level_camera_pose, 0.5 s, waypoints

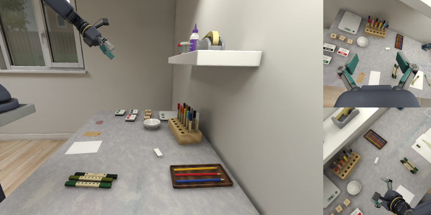R -231 -32 737, 73 68 2, 31 -30 -90, 96. Camera 388, 0 30 95, 100 -2 0
R442492434573568502531470410096

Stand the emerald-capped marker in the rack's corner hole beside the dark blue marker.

R443497430573568502531470410056
